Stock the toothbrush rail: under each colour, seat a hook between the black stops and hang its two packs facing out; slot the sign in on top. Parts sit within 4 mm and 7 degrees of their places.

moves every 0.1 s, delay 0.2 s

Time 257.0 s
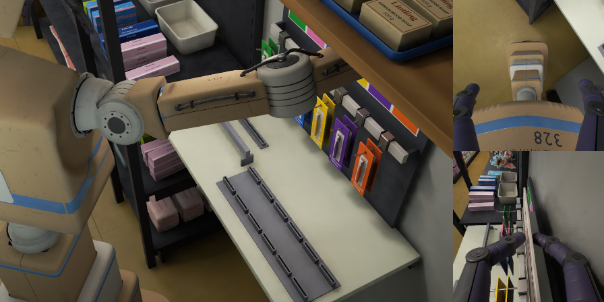C547 R569676503469546583593497536007t500488645i500512646e526645427 L408671508500600500598500478126t500575646i500426647e348601481

hold
R497496498i500502500
R497491498502500501500i500502500
R496486498503500502500
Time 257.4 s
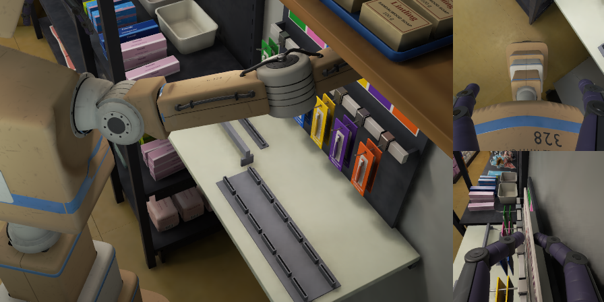C547 R569676503469546583593497536009t500487646i500513647e526645427 L408671508500600500598500478126t500575646i500426647e348601481

R495482497504500502500
R489482496505498502500i500502500
R479485494506495502500
R467492491506492500500t500490500i500509500
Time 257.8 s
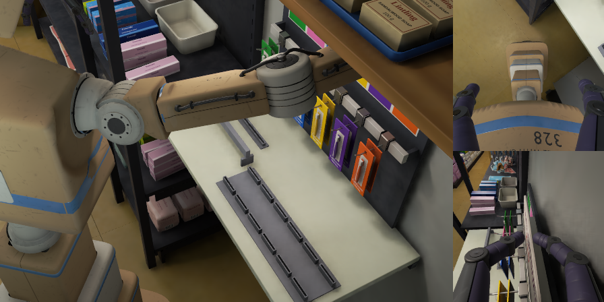C547 R569671503468541585593498536011t500487646i500514647e526645425 L408671508500600500598500478126t500575646i500426647e348601481

R457499490504488497500
R454504490503486496500
R456506491502486496500
R463505493501488496500
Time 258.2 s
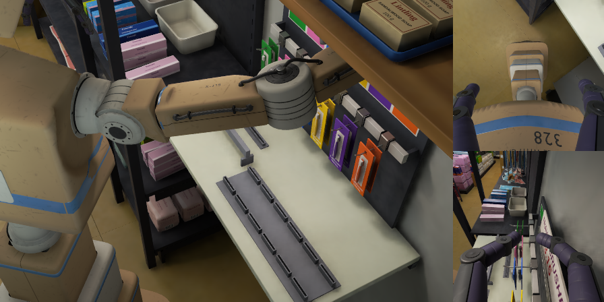C547 R557668500460536584589494545023t500480646i500520646e525645419 L408671507500600500598500478126t500575646i500426647e348601481

R475503495500492498500
R485502496500495499500
R492500497
hold
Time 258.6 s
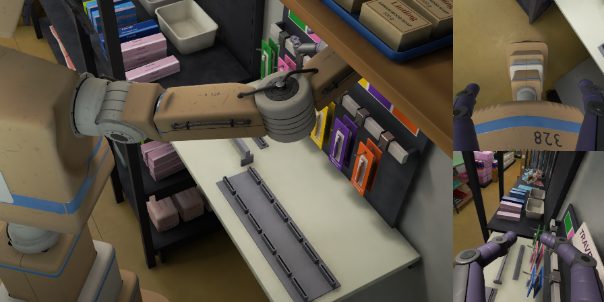C547 R543671498449536578581489558030t500477646i500523647e525647414 L408671508500600500598500478126t500575646i500426647e348601481

hold
hold
hold
hold
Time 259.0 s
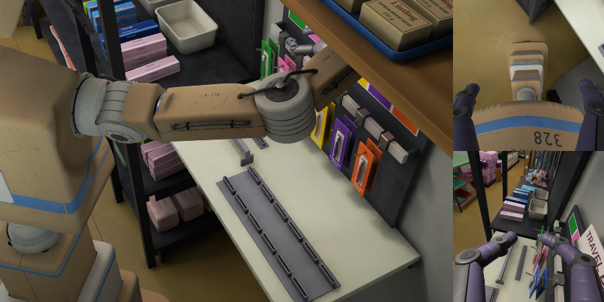C547 R542671497448537577580489560030t500477646i500523647e525647414 L408671507500600500598500478126t500575646i500426647e348601481

R498499499
hold
hold
hold
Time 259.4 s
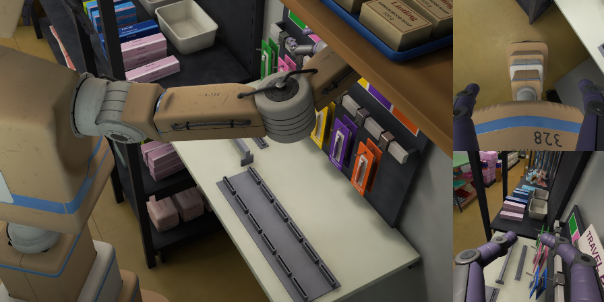C547 R542671498448537577580489560030t500477646i500523647e525647414 L408671508500600500598500478126t500575646i500426647e348601481

hold
hold
hold
hold
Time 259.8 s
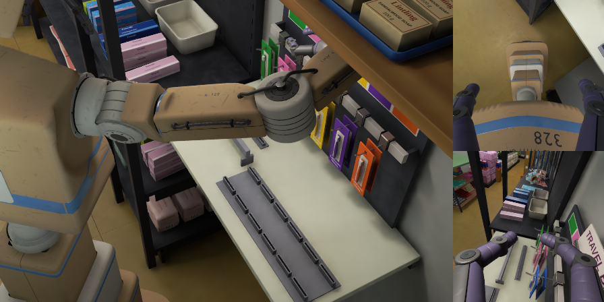C547 R542671498448537577580489560030t500477646i500523647e525647414 L408671508500600500598500478126t500575646i500426647e348601481

hold
hold
hold
hold
